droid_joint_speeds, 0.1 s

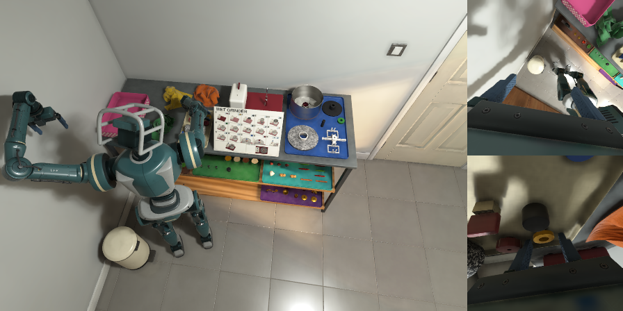R joints 76 16 -125 34 -97 81 -48, 565 -371 21, -15 -60 -79, 97 -25 0, 52. L joints 15 135 9 99 139 -104 13, 295 393 518, 0 0 -100, 0 -100 0, 110. Torso joints 493. Base. Camera -740 -261 1578, 51 -11 -85, -27 -96 -4

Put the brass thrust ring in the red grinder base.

[-0.01, -0.01, 0.00, -0.03, 0.00, 0.00, -0.01, 0.53, 0.00, 0.00, 0.00, 0.00, 0.00, 0.00, 0.00, 0.00, 0.000, 0.000, 0.000, 0.00]
